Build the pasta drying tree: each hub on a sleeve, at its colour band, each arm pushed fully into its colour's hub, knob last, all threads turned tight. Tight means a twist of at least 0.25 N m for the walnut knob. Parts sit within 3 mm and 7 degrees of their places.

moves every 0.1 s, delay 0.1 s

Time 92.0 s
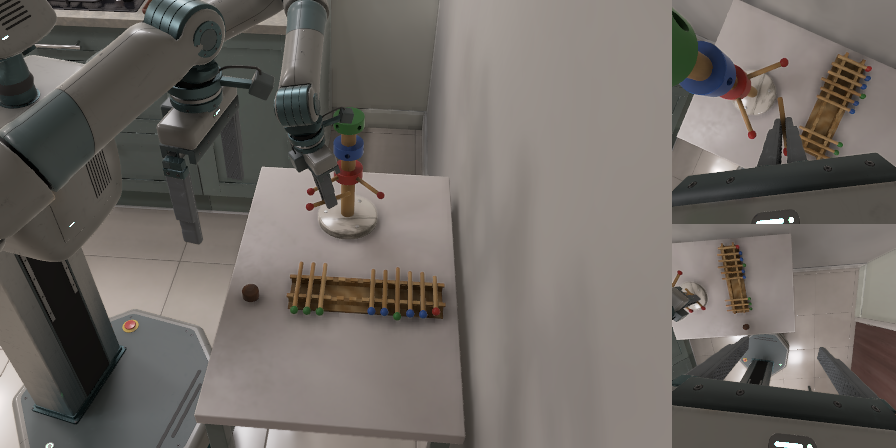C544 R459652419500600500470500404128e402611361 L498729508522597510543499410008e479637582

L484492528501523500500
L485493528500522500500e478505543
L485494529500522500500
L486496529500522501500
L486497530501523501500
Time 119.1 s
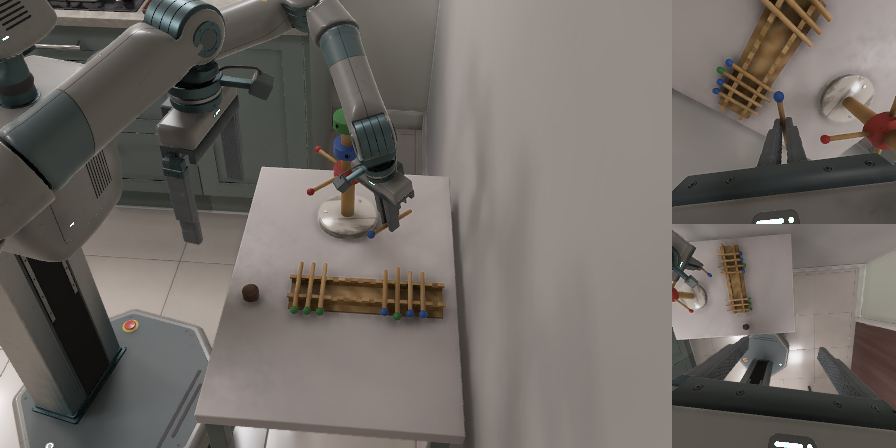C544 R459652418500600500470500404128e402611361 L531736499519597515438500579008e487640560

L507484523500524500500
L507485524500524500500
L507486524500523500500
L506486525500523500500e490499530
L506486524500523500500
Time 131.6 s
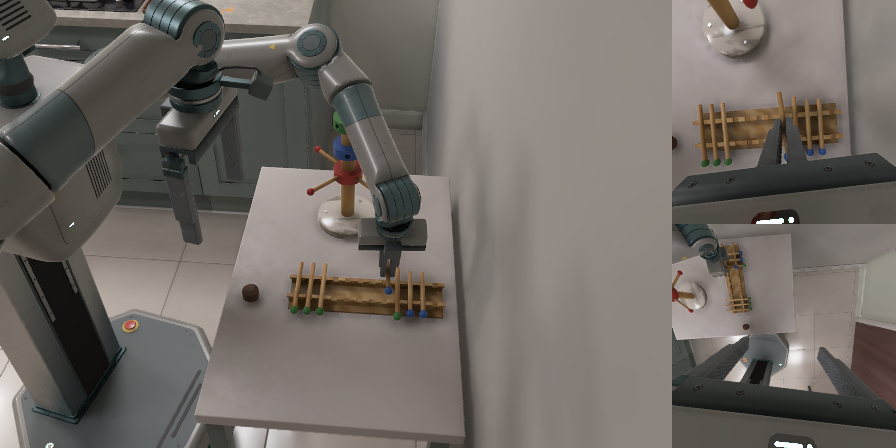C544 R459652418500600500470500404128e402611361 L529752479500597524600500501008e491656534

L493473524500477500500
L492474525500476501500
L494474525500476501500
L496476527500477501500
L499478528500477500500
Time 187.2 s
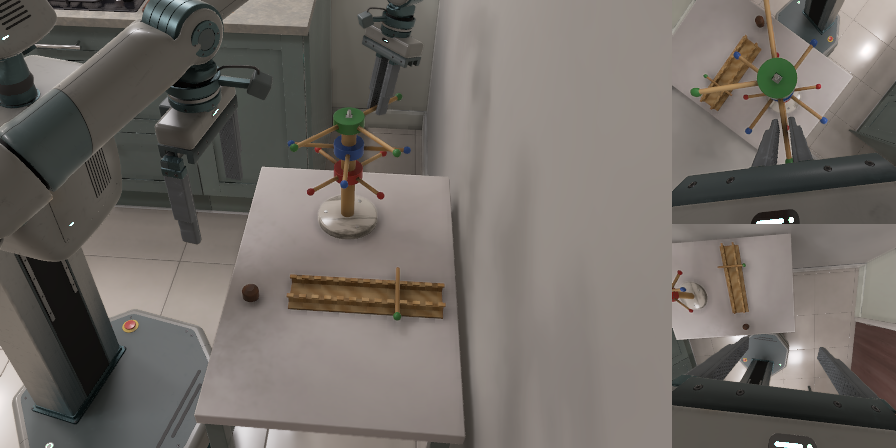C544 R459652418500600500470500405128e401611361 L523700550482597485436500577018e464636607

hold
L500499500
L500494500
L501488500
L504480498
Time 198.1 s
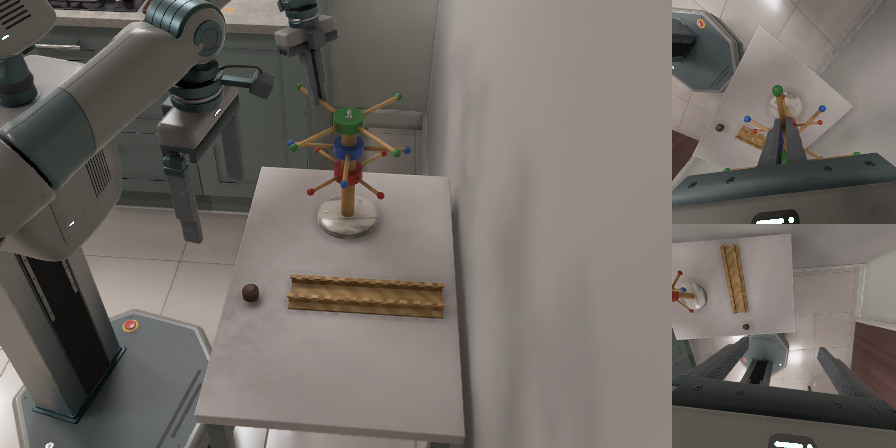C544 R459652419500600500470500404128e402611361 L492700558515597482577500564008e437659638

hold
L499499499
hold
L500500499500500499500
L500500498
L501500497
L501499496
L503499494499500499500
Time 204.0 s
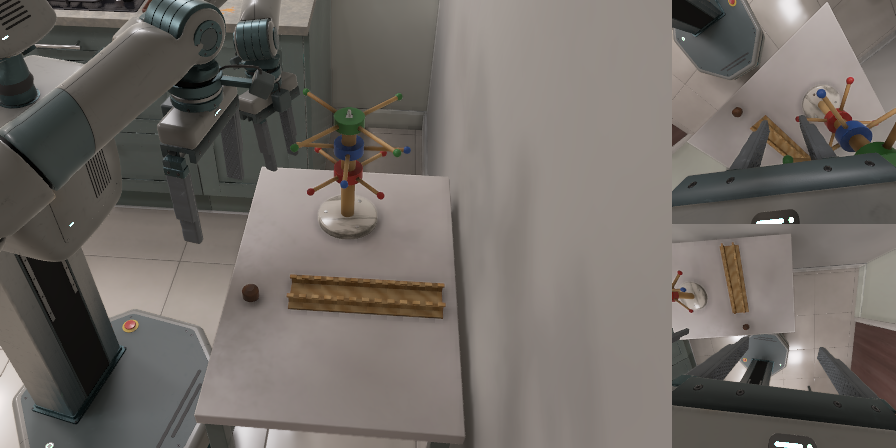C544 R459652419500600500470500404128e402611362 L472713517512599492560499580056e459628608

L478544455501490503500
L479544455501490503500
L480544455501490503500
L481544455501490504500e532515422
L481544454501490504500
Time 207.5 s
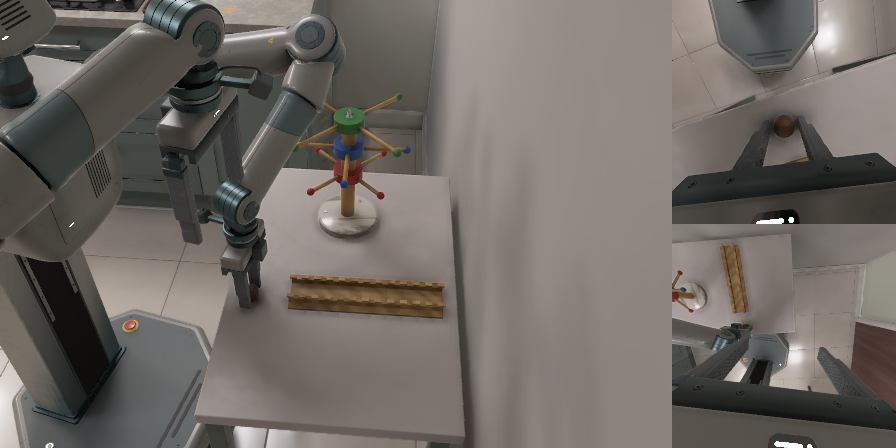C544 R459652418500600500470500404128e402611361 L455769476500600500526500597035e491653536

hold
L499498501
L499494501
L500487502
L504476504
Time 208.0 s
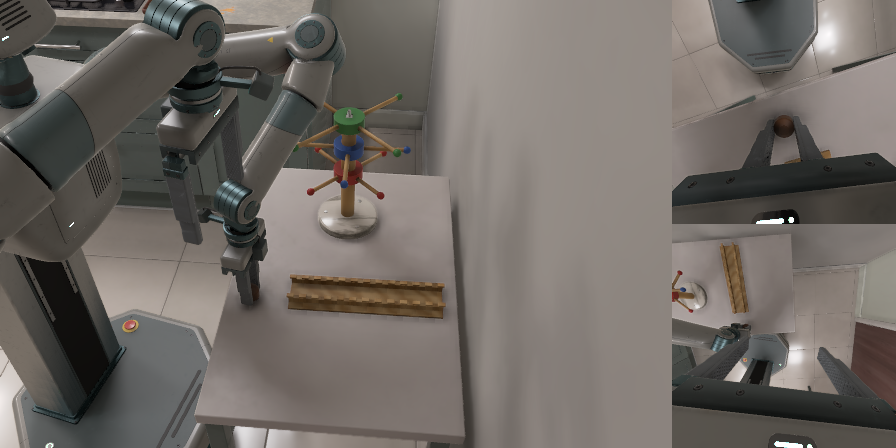C544 R459652418500600500470500404128e402611361 L455768475500600500526500597034e491653536

L510465507
L519455512500497500500e491466532
L527450517500493500500e489464542
L533448521500487500500e486465547
L534447523500483500500e485470549
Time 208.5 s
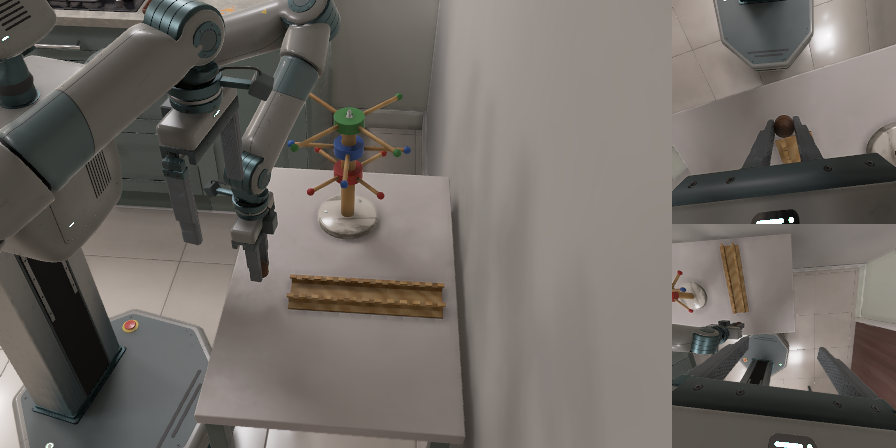C544 R459652418500600500470500404128e402611361 L463751480500600499521501598034e488641546

L535448524500481500500e483473547
L534448524501480500500
L533448525501480500500
L532447526501480500500
L531447528500480500500
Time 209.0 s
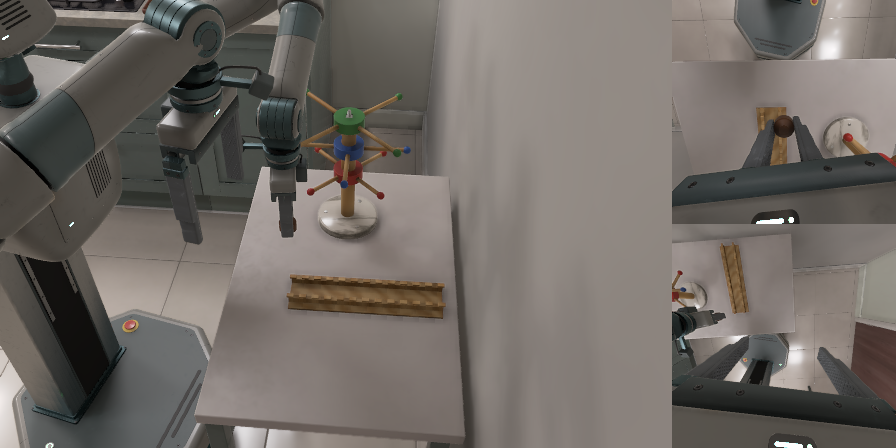C544 R459652418500600500470500404128e402611361 L478729490500600499492501600034e480629567

L531448529500480500500
L530449531500480500500e479484531
L529450533501480500500
L528451535501480500500
L527453538501480500500
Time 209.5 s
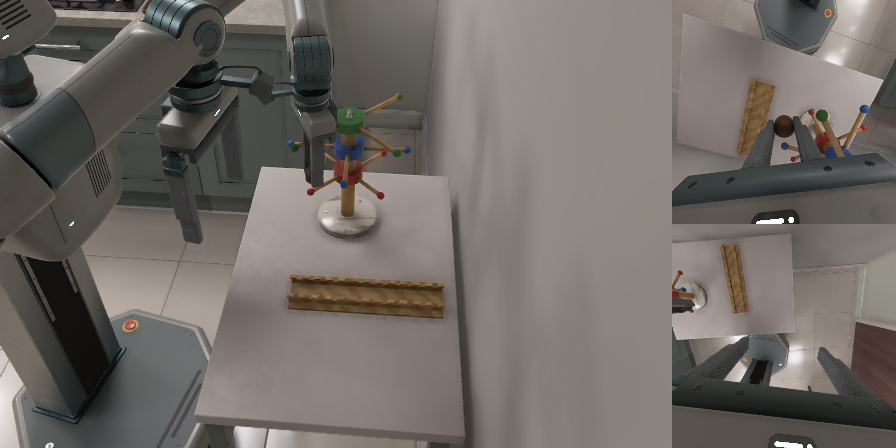C544 R459652419500600500470500404128e402611361 L492706503500600499463501593034e471622583

L527456541501480500500
L526459545501480500500
L525464549501480499500e481497526
L522471552501480499500
L518483551501480499500e488513529
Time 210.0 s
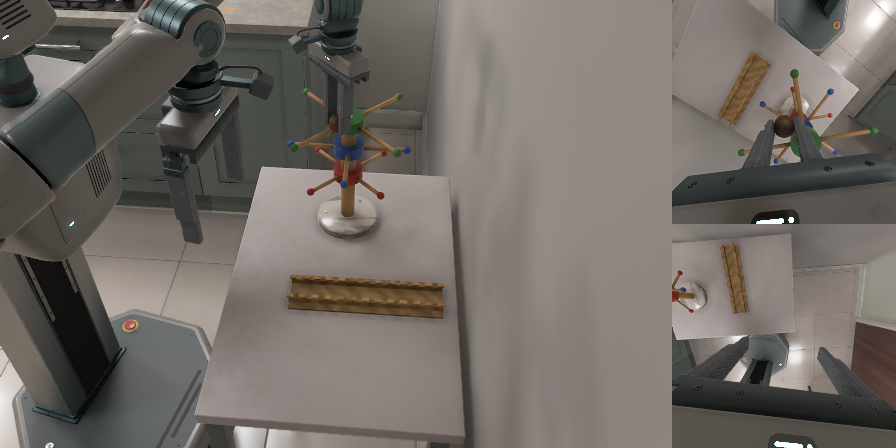C544 R459652419500600500470500404128e402611361 L503688522499600499436500577034e462619596

L514496546501480500500e493520527
L508506532501483500500
L504510518501487500500
L500507506
L499503501500497500500
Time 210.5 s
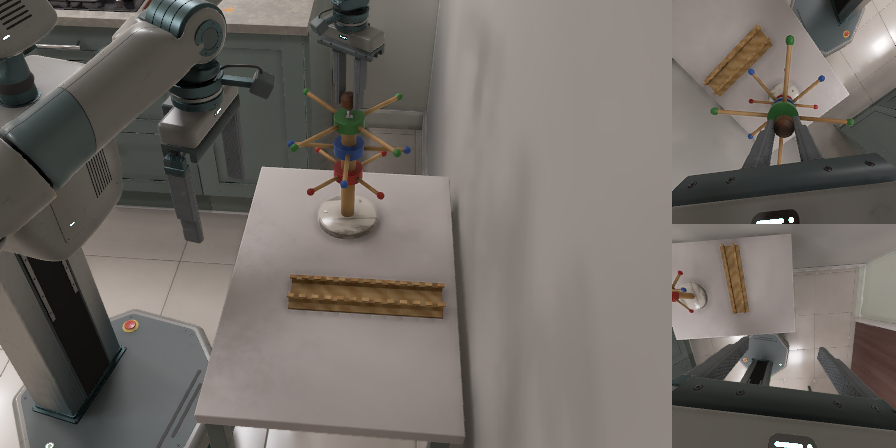C544 R459652419500600500470500404128e402611361 L509688538500600500419500559034e458625606

hold
hold
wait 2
L498499499
L498499498
hold
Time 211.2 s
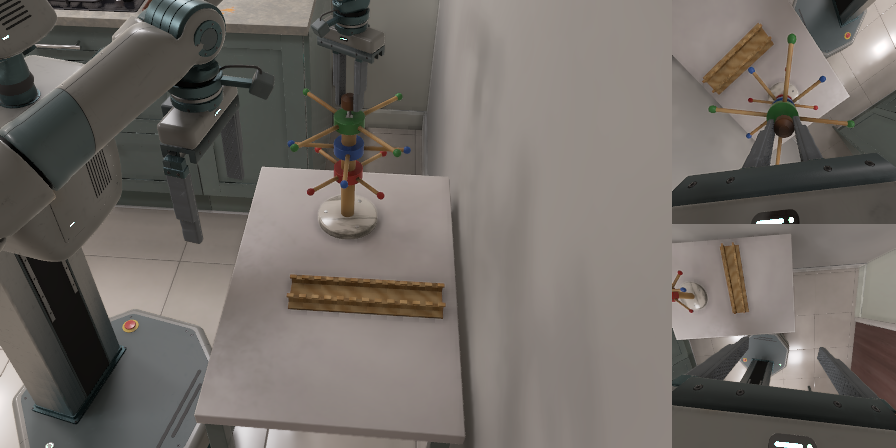C544 R459652419500600500470500404128e402611362 L508689538500600499418500557034e458625607

hold
hold
L498501499
L498504498501500499500
L498507498
L499508499
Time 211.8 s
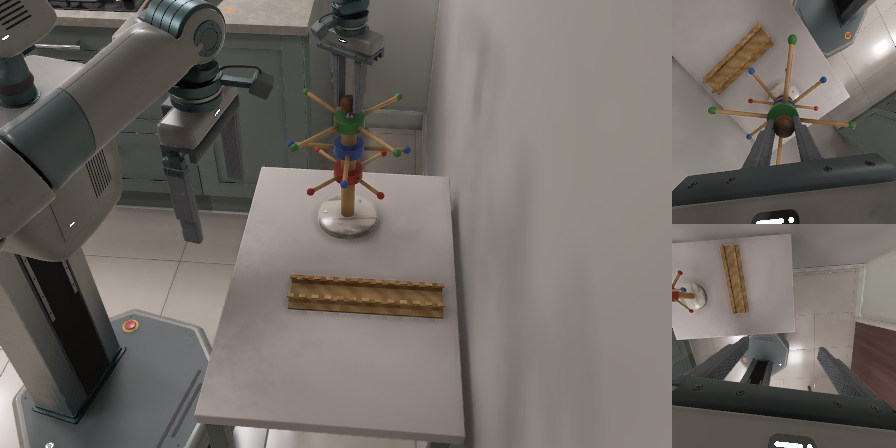C544 R459652419500600500470500404128e402611361 L508690537500600500418500557034e458625607

L499508500
L499507500
L498504500
L498502500
hold
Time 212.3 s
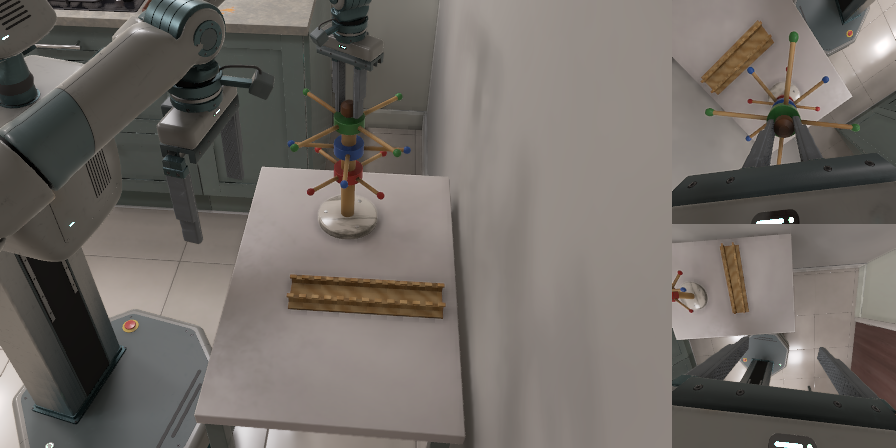C544 R459652419500600500470500404128e402611361 L508692537501600500418500557034e459626607

hold
L498502500500508500500
L498502500500519500500
L498502500500537501500
L498502500500553501500e506511501
L498502500500565500500
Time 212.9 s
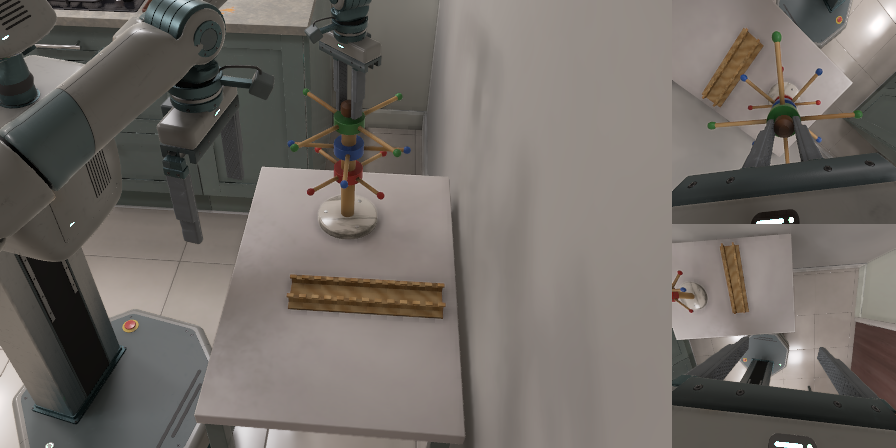C544 R459652419500600500470500404128e402611361 L508692537501600500431500572034e459628607

L498502500500569500500
L498502500500570500500e507512501
L498502500500570500500
L498502499500570500500
L498502499501570500500e507512499
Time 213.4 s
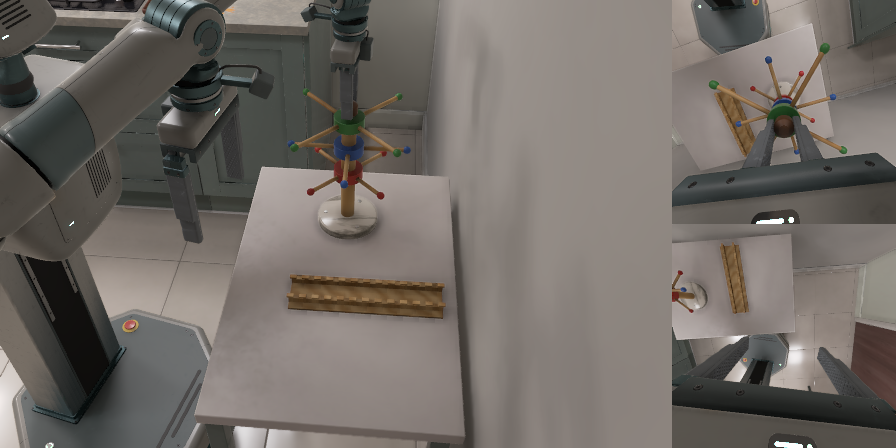C544 R459652419500600500470500404128e402611361 L508692537501600500533500594034e461633609

L498502499501570500500
L498502499501570500500e506510499
L498502499501570500500
L498502499501570500500e505509499
L498502499500570500500
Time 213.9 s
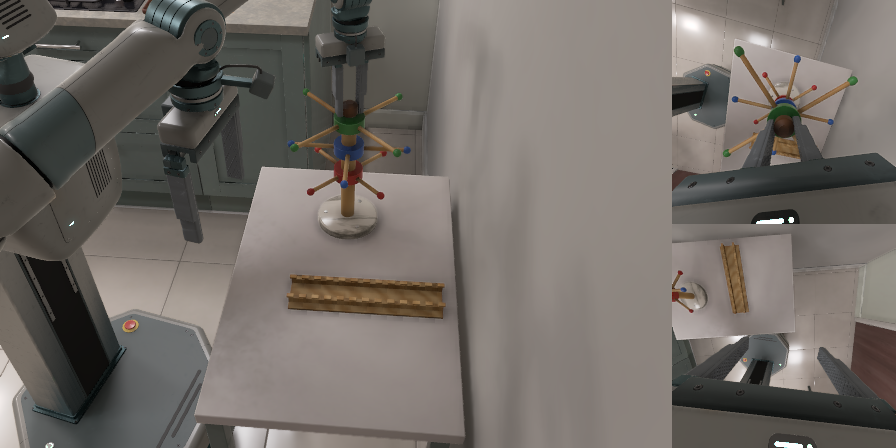C544 R459652419500600500470500404128e402611361 L508692538500600500596500529034e464637609

L498502499500570500500
L498502499500570500500e505509499
L498502499500570500500
L497502499500570500500
L497502499500570500500e505510499
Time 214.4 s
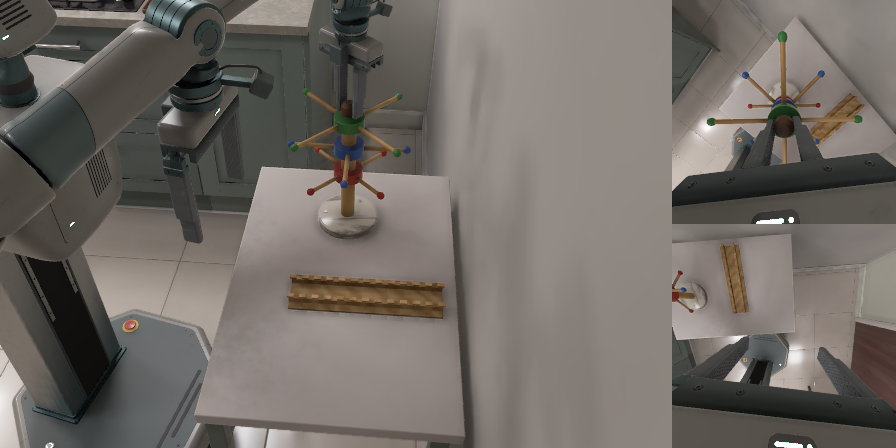C544 R459652419500600500470500404128e402611361 L509692538500600500566500425034e465641609

L497502499500570500500
L497502499500570500500
L497502499500570500500e504509499
L497502499500567500500
L497502499500555500500
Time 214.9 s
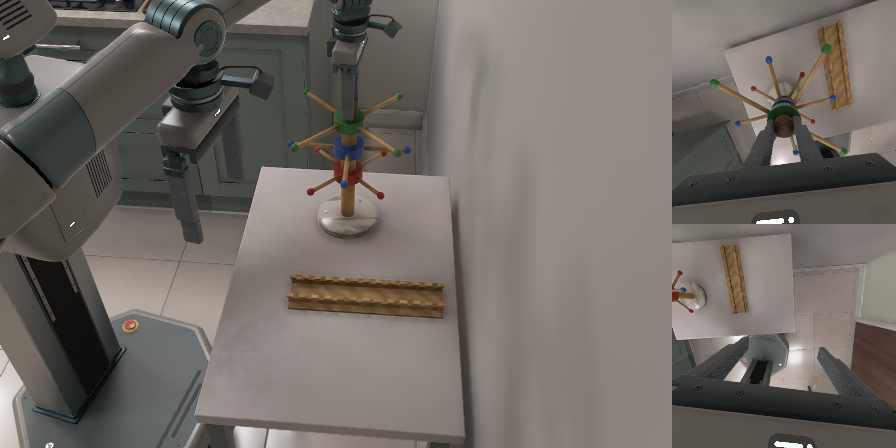C544 R459652419500600500470500405128e402611361 L509692537500600500469500405034e467645609

L497502500500539500511
L497502500500522500500
hold
hold
hold
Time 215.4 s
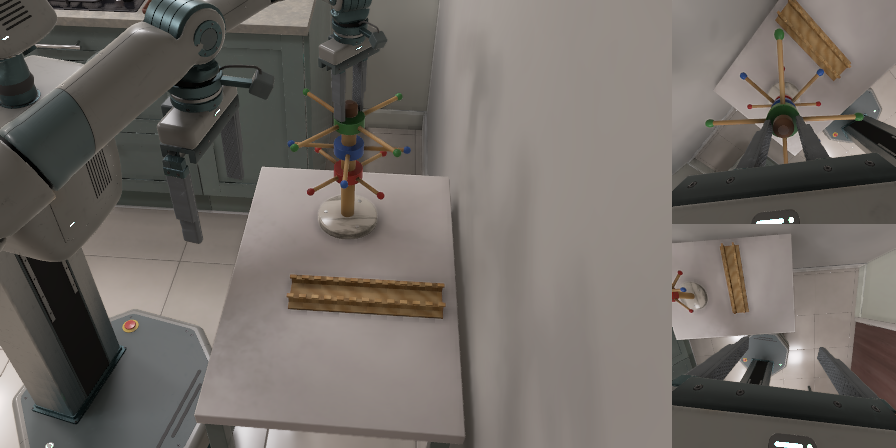C544 R459652419500600500470500404128e402611362 L508693537500600500430500429045e468647609

hold
L499498499500492500500
L499498499500481500500e500495498
L499497499500463500500
L499498500500447500500
L498499500500437500500e498492499
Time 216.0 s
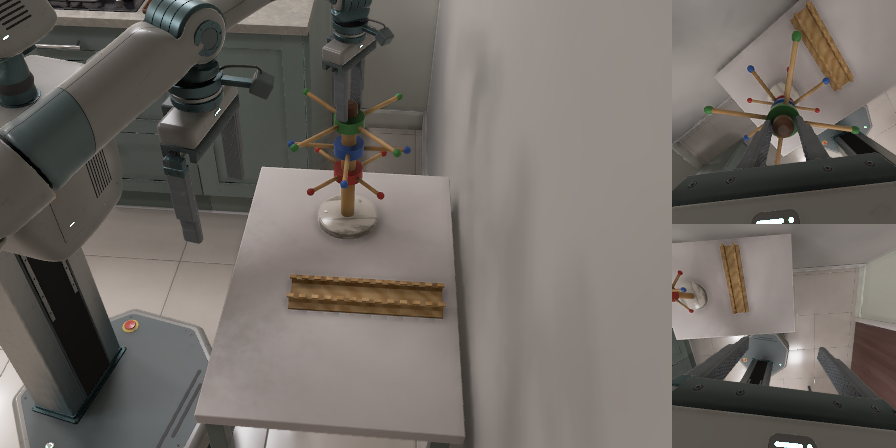C544 R459652419500600500470500404128e402611362 L508693537500600500452500412045e467646609

L499499500500433500500
L499498500500432500500
L499499499500432500500e498493499
L498499499500432500500
L498499499500432499500e497491499
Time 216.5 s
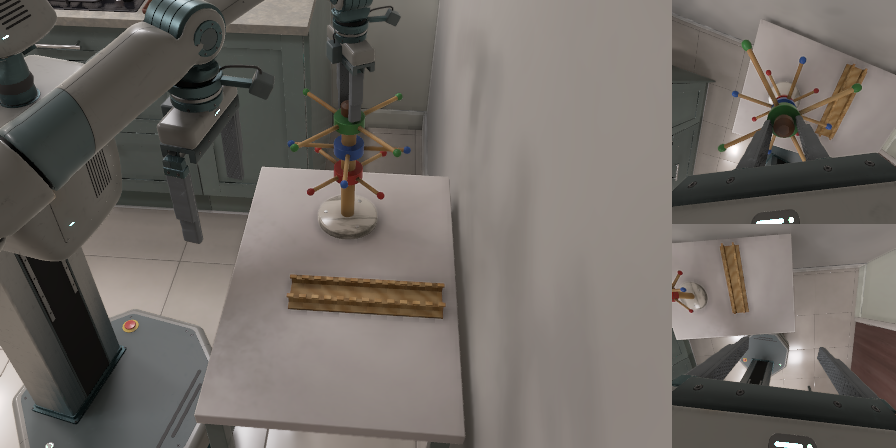C544 R459652419500600500470500405128e402611361 L508693537500600500549500413045e466643609

L498499500500432499500
L499499500500432499500e497490498
L499499500500433500500
L499498499499433500500
L499499499499432500500e497490498
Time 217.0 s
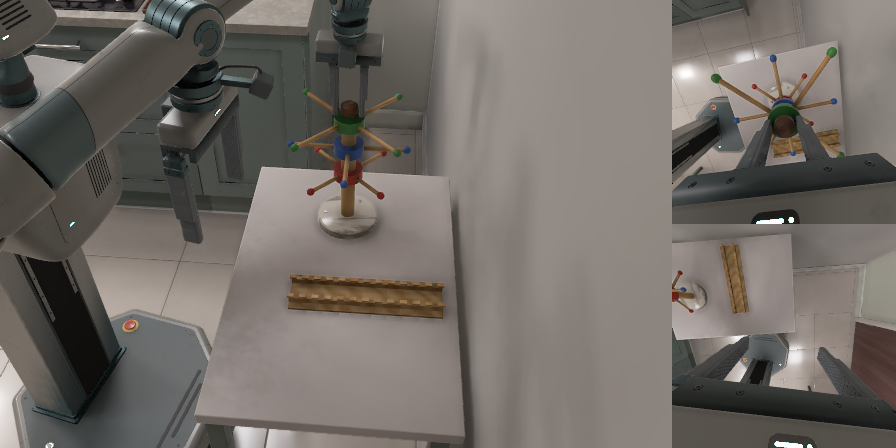C544 R459652419500600500470500405128e402611361 L508693537500600500600500496045e464639609

L499499499500432500500
L498499500500432500500
L498498500500432500500e497490497
L499499500500432500500
L499499500500432500500
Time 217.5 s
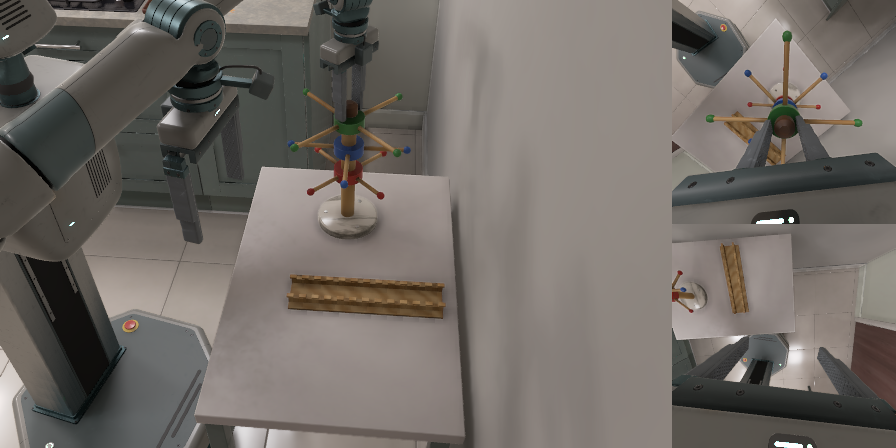C544 R459652419500600500470500405128e402611361 L508693537500600500556500583045e463635609

L499499499500432500500e497488496
L499499500500432500500
L499498499500432499500
L498499500500432500500e496487495
L498499499500433500500
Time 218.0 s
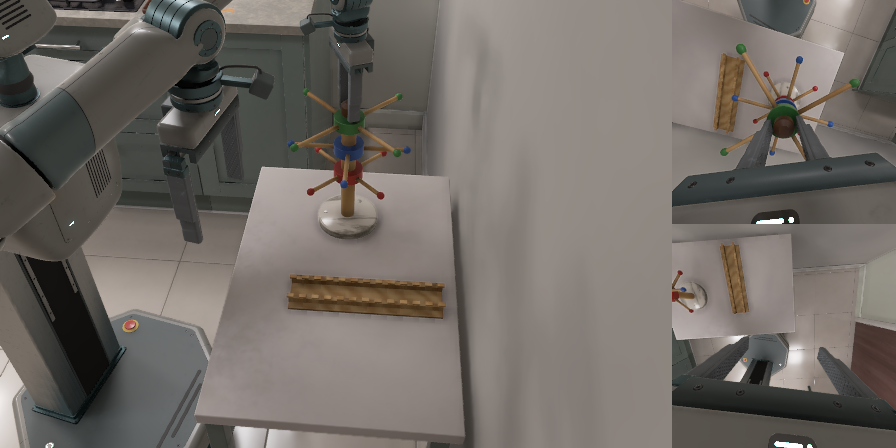C544 R459652419500600500470500404128e402611361 L508693537500600500458500591045e461630608

L498499500500433500500
L499498500500432500500e496486493
L499499500500434500500
L499498500500446500500e500495496
L499498499500462500500
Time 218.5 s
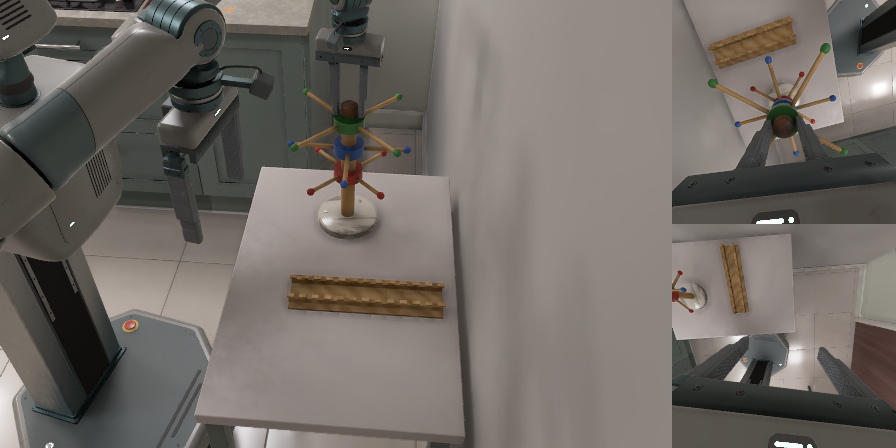C544 R459652419500600500470500405128e402611361 L508693537500600500401500513045e458624607

L499498500500479500500e504505499
L499498500
hold
L498499499500500500460
L498499499500501500460
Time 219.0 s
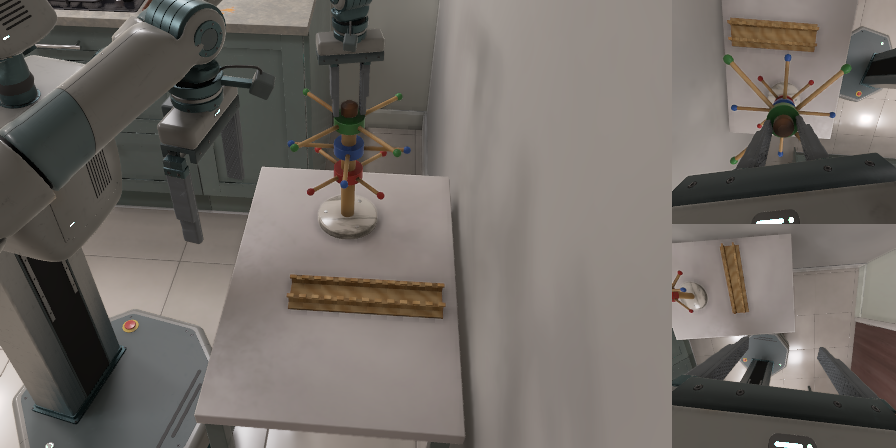C544 R459652419500600500470500405128e402611362 L508693537500600500401500487045e458625607

L498499499500501500464
hold
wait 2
L498499499500508500500
L498499499500519500500
L498499499500537500500
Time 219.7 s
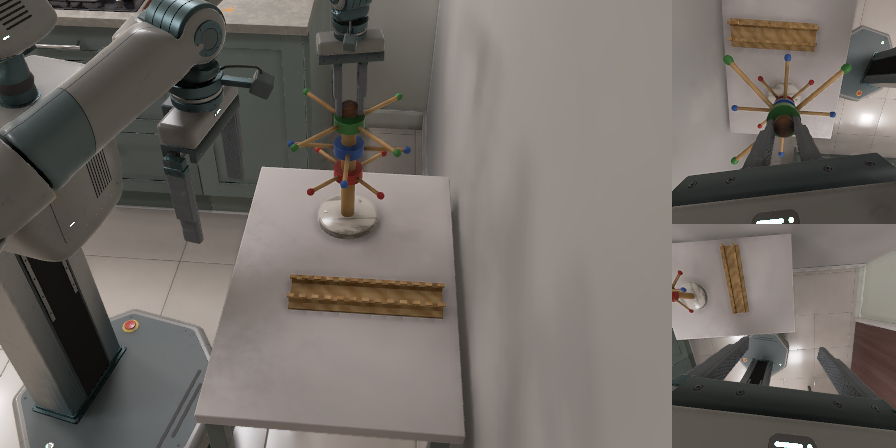C544 R459652419500600500470500404128e402611362 L509693537500600500401500489033e458625607

L498499499500553500500
L498499499500564500500e507512501
L498499499500568500500
L498499499501568500500
L498499499501568500500e507511500
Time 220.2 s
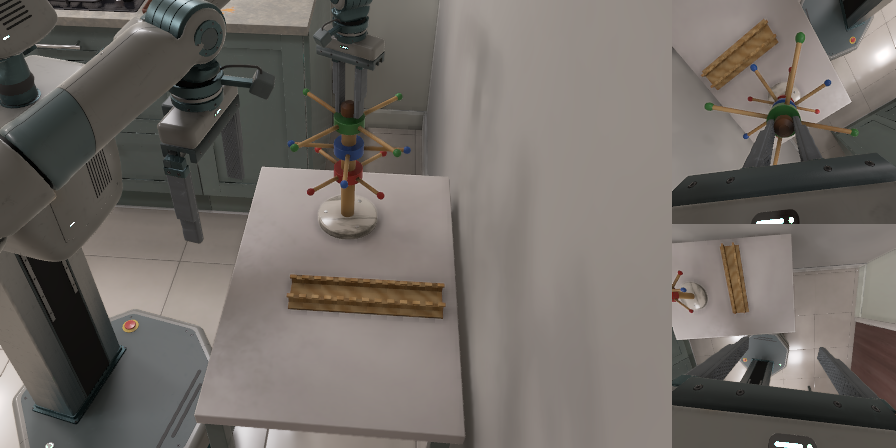C544 R459652419500600500470500404128e402611362 L509693537500600500420500560033e460630608

L498499499500568500500
L498499499500568500500
L498499499500568500500e506510499
L498499499500568500500
L498499499500568500500
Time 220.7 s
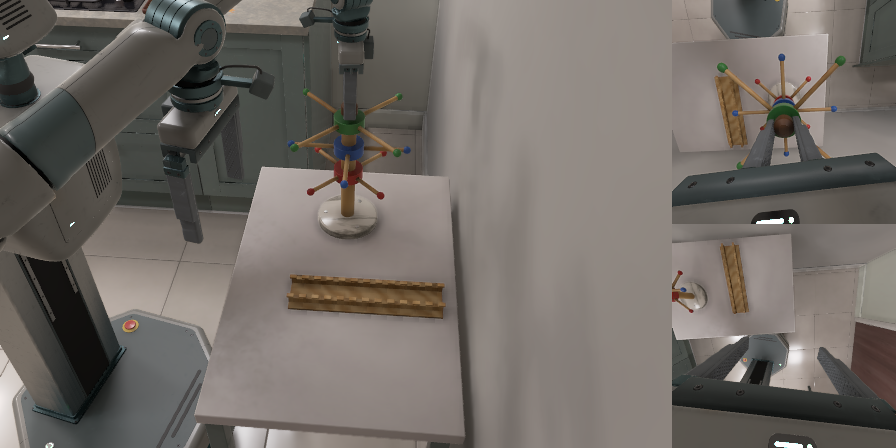C544 R459652419500600500470500405128e402611361 L509693537500600500509500600033e462635609

L498499499500568499500e505508499
L498499499500568499500
L498499499500568499500
L498499500500568499500
L498499499500568499500e505509499
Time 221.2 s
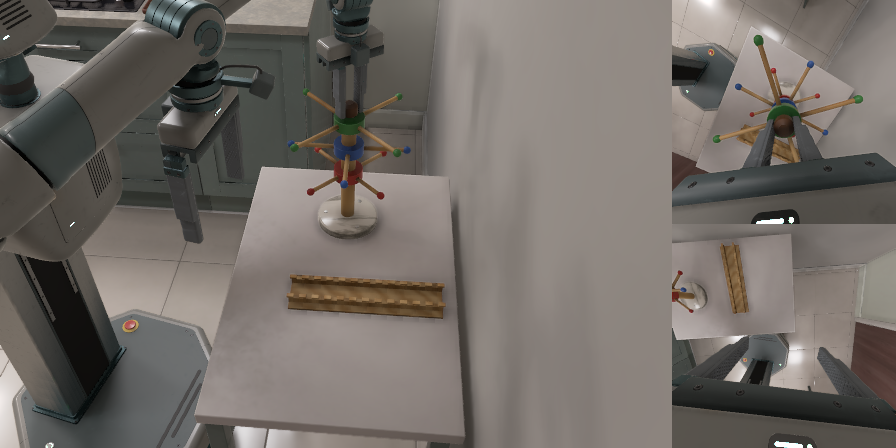C544 R459652419500600500470500404128e402611361 L509693537500600500590500544033e464639609

L498499499500568499500
L498499499500567499500
L498499499500568499500e504508499
L498499499500568499500
L498499499500568499500
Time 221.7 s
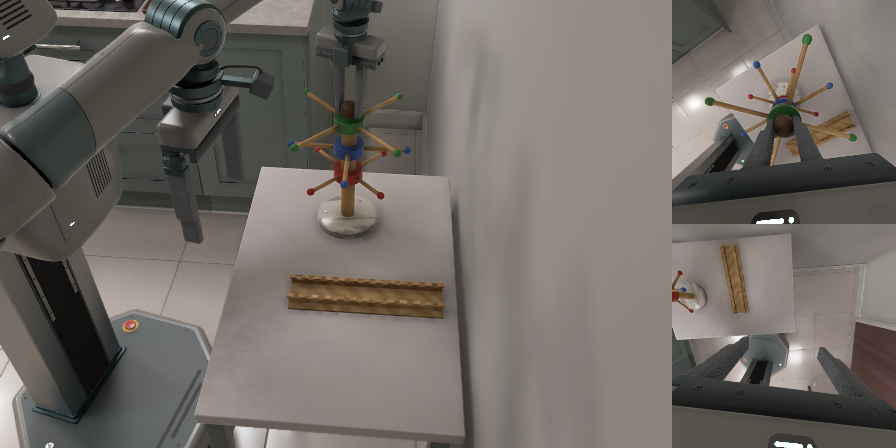C544 R459652419500600500470500404128e402611361 L508693537500600500584500447033e466643609

L498499499500568500500e504508499
L498499499500568500500
L498498499500568500500
L498498499500568500500e504507498
L498498499500565500500
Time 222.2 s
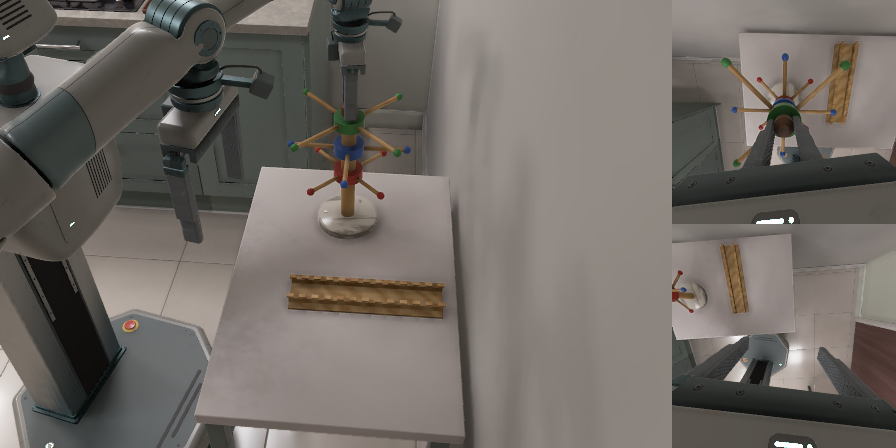C544 R459652419500600500470500404128e402611361 L508693537500600500498500400033e467646609

L498499499500553500500
L498499499500538500511
L498499499500521500500
hold
hold
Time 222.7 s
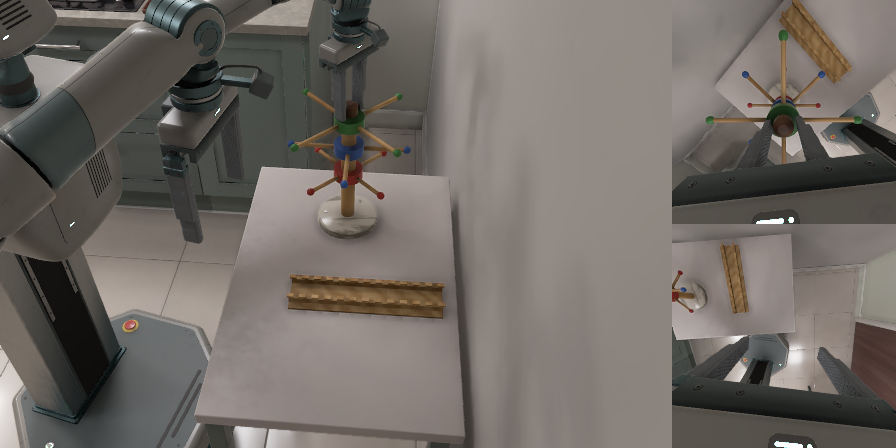C544 R459652419500600500470500404128e402611361 L508693537500600500432500427044e468649609

hold
hold
L499499500500492500500
L499499500500481500500e499495499
L498498500500463500500
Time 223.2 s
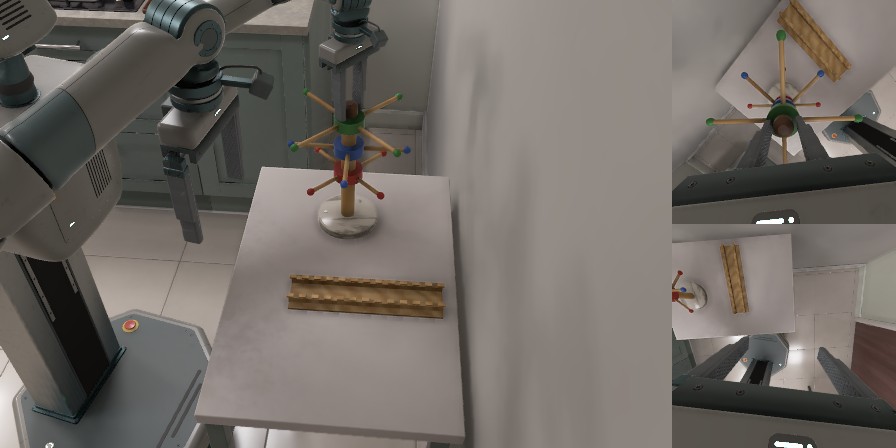C544 R459652419500600500470500405128e402611361 L508693537500600500434500425044e468649609

L498498500500447500500
L498499499500437500500
L499499499500433500500e498492499
L499499499500432500500
L499498500500432500500
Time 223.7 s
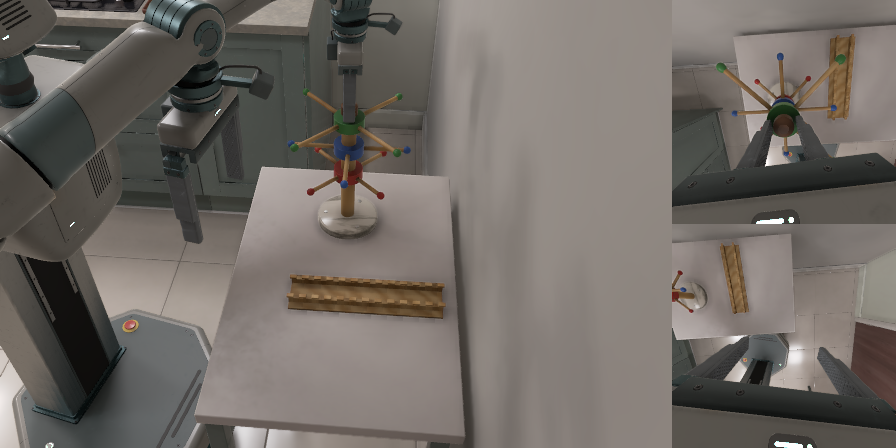C544 R459652419500600500470500404128e402611361 L508693537500600500510500401044e467646609

L499499500500432499500e498494500
L499499500500433499500
L499499499500433499500e497491499
L498499499499433500500
L498499499499432500500e497491499
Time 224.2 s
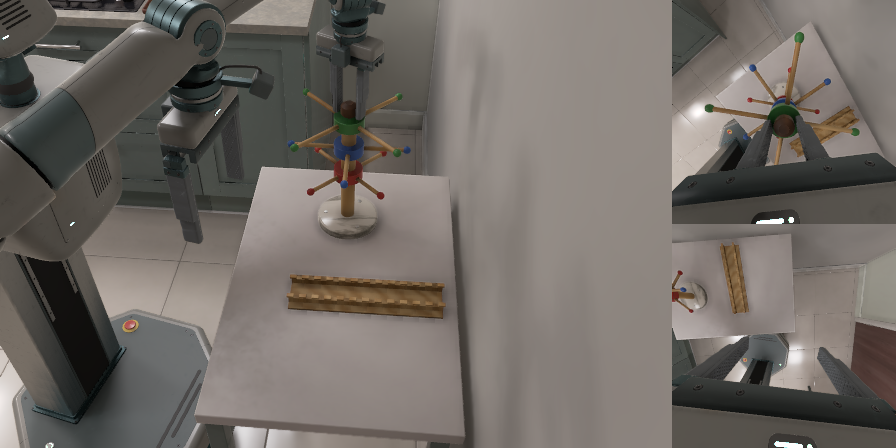C544 R459652419500600500470500405128e402611361 L508693537500600500590500456044e466643609

L498498500499432500500
L499499500500432500500e497490498
L499499500500432500500
L499499499500432500500
L499498499500432500500e498490497
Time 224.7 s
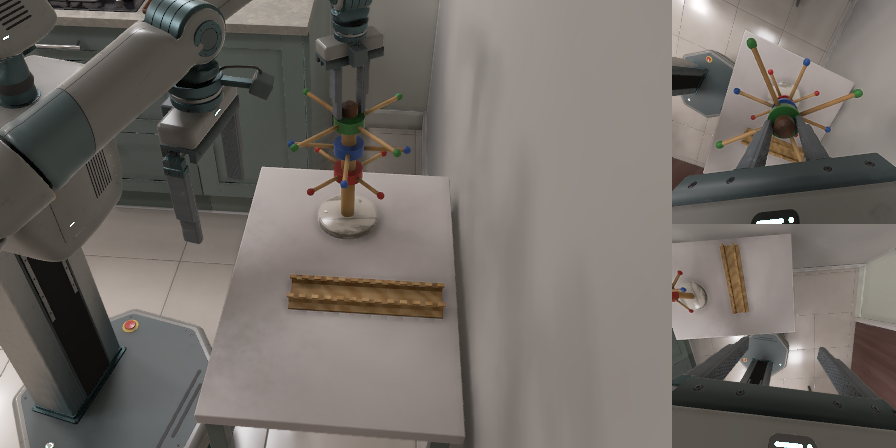C544 R459652419500600500470500405128e402611361 L508693537500600500589500545044e464639609

L498499500500433500500
L499498500500433500500
L498499500500432500500e497489497
L499499499500432500500
L499498499500432500500
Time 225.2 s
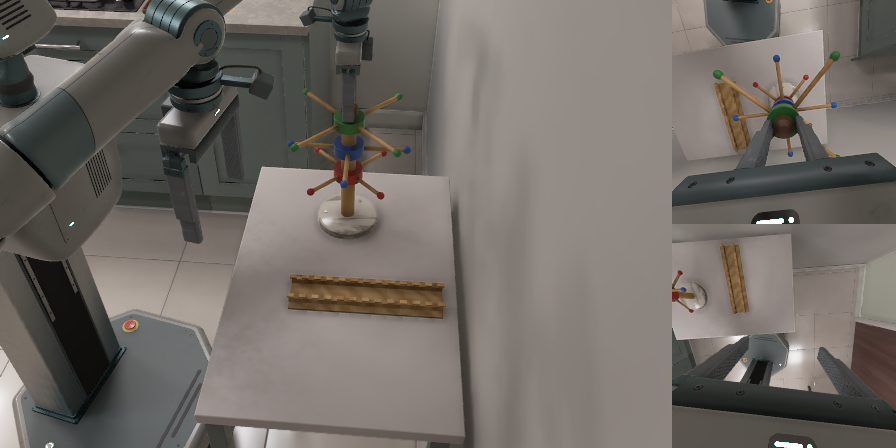C544 R459652419500600500470500404128e402611361 L508693537500600500498500600044e462635609

L499499499500433500500e497488495
L499499500500432500500
L499499500500432500500
L498498500500432500500
L498498499500435500500e496486494
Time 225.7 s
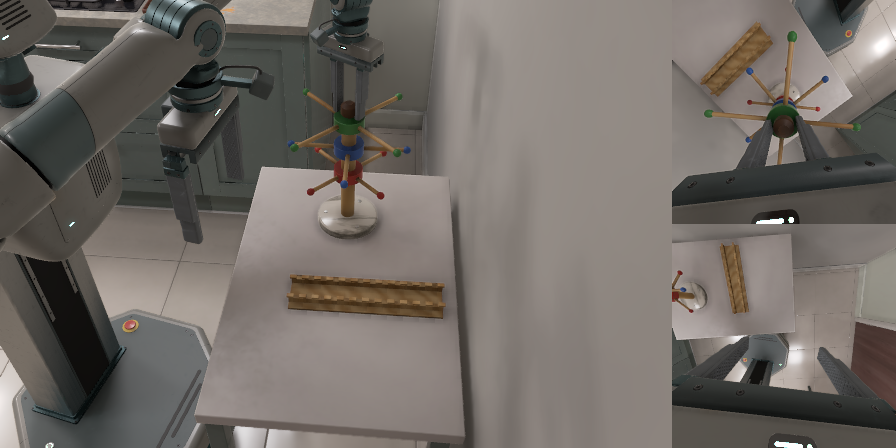C544 R459652419500600500470500405128e402611361 L508693537500600499413500550044e460630608

L498499500501447500500
L499499500501462500500
L499499500500479500500
hold
hold
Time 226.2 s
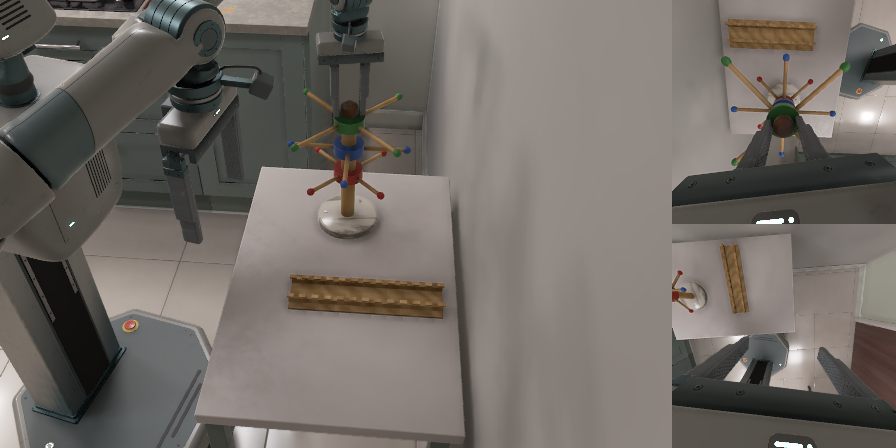C544 R459652419500600500470500404128e402611361 L508693537500600500401500488044e458626607

L498499500500500500460
L498499499500500500460
L498499499500500500460
L498499499500500500490
L498499499500501500490
L498499499500501500490
hold
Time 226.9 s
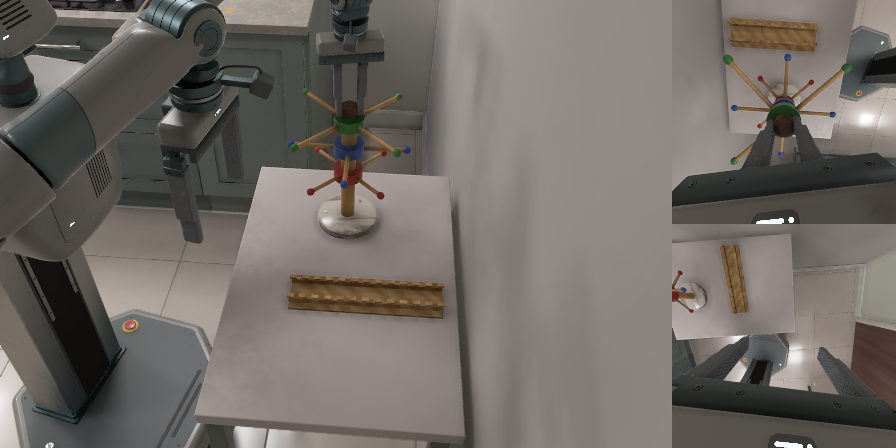C544 R459652419500600500470500404128e402611361 L508693537500600500401500488034e458626607

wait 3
L498499499500508500500
L498499499500519500500
L498499499500537500500
L498499499500553500500e506509500
L498499499500563500500
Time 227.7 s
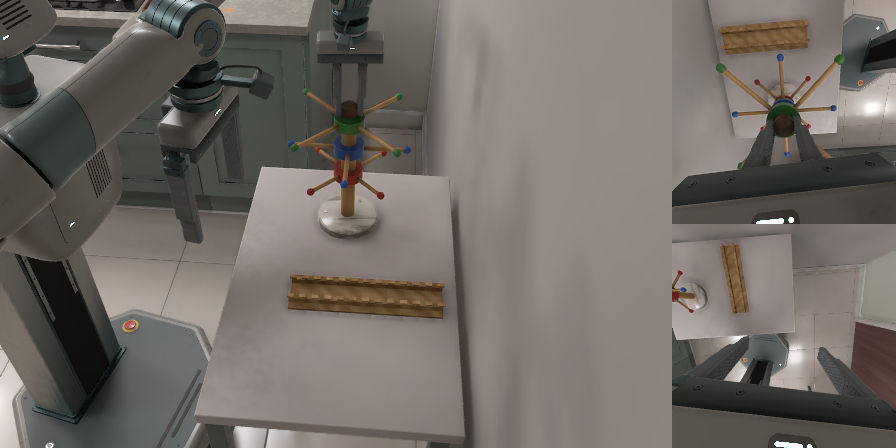C544 R459652419500600500470500405128e402611361 L509693537500600500400500507033e459627607

L498499499500567500500
L498499499500568500500
L498499499500569500500e506511500
L497499499500569499500
L497499499500569499500
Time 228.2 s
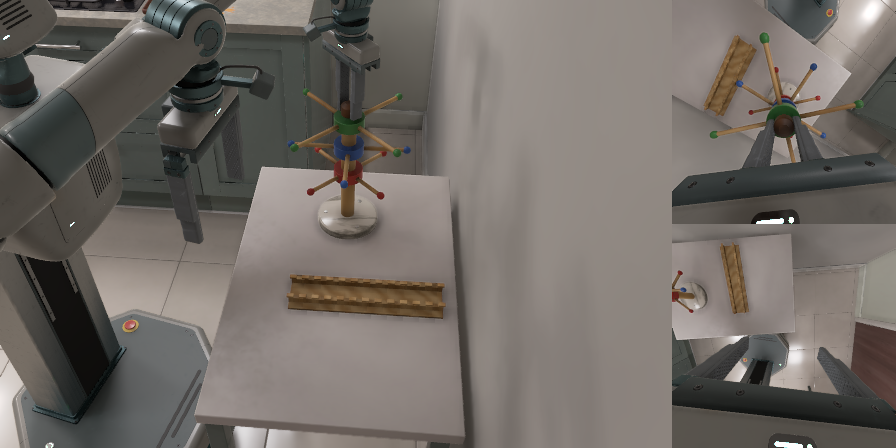C544 R459652419500600500470500405128e402611361 L509693537500600500450500587033e461632608

L497499499500568500500e506511500
L497499499500568500500
L497499499500568500500
L497499499500569500500e506509499
L497499500500569500500
